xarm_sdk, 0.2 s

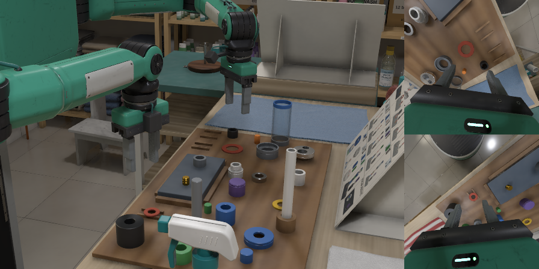R 454 -168 136, 0 0 -100, 46 89 0, 50. L 555 242 129, 0 0 -100, -69 72 0, 74. Base. Camera 859 -1105 619, -26 88 -39, 96 29 1
right.set_servo_cartesian([454.3, -168.2, 135.5, 179.9, -0.3, 152.8])
right.set_gripper_position(386)
left.set_servo_cartesian([554.8, 242.1, 129.2, 179.7, 0.2, -136.3])
left.set_gripper_position(572)
base.move(0.0, 0.0, 0.0)

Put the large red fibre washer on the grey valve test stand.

right.set_servo_cartesian([469.2, -172.4, 83.7, 179.5, 0.0, 145.3])
left.set_servo_cartesian([554.2, 216.7, 79.2, 180.1, -0.2, -123.3])
base.move(0.1, 0.0, 0.0)
